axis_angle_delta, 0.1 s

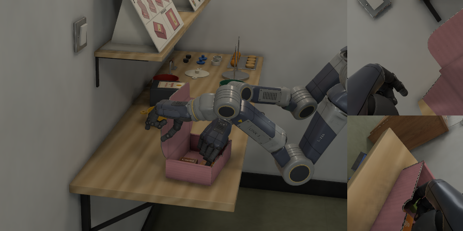R 491 201 21, 31 0 -95, -1 100 0, 32, tips 14 15 124, 15 80 125, 7 44 68, -10 41 60, -22 40 55. L 597 373 175, 50 0 -87, -87 0 -50, 23, tips 15 -20 124, 15 -73 126, 7 -43 74, -10 -40 66, -21 -39 59. Base. Camera 37 1744 799, 33 -87 -36, -93 -36 2

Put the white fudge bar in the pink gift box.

right position: 0.1 0.0 0.1; gripper: 3.3; thumb: 0.0 -0.1 0.0; index: 0.0 0.1 0.0; middle: 0.0 0.0 0.4; ring: 0.0 -0.1 0.3; little: 0.0 0.0 0.3
left rotation: 1.00 -0.03 -0.02 0.1; gripper: 2.3; thumb: 0.0 0.0 0.0; index: 0.0 0.0 0.0; middle: 0.0 0.0 0.0; ring: 0.0 0.0 0.1; little: 0.0 0.0 0.0
base: 0.0 0.0 0.0
